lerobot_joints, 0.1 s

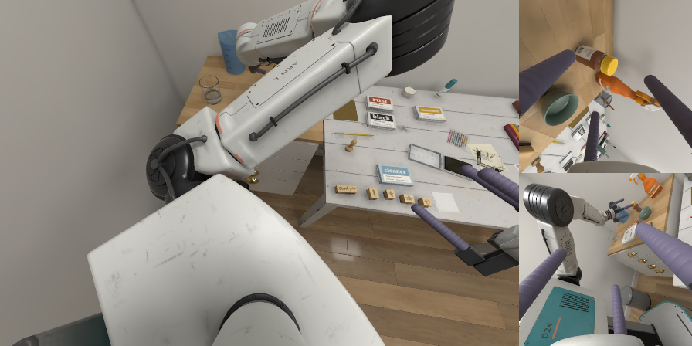R joints 136 77 44 135 19 -40 105, 428 -62 290, 3 100 -7, 98 -5 -18, 116. L joints 120 -16 -63 121 -63 67 171, 582 597 131, 73 34 -60, 34 58 74, 116. Torso joints 652. Camera 92 49 569, 26 36 -90, 80 -60 0
{"right_j1.pos": 136.4, "right_j2.pos": 77.1, "right_j3.pos": 44.3, "right_j4.pos": 134.9, "right_j5.pos": 19.5, "right_j6.pos": -39.9, "right_j7.pos": 104.5, "right_grip.pos": 100, "left_j1.pos": 119.6, "left_j2.pos": -15.8, "left_j3.pos": -63.0, "left_j4.pos": 121.0, "left_j5.pos": -63.3, "left_j6.pos": 67.4, "left_j7.pos": 170.6, "left_grip.pos": 100, "t1.pos": 651.8}

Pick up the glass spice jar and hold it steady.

{"right_j1.pos": 136.6, "right_j2.pos": 77.1, "right_j3.pos": 44.4, "right_j4.pos": 135.0, "right_j5.pos": 19.4, "right_j6.pos": -39.9, "right_j7.pos": 104.8, "right_grip.pos": 100, "left_j1.pos": 124.7, "left_j2.pos": -15.6, "left_j3.pos": -56.7, "left_j4.pos": 119.6, "left_j5.pos": -61.9, "left_j6.pos": 50.3, "left_j7.pos": 172.4, "left_grip.pos": 100, "t1.pos": 650.5}
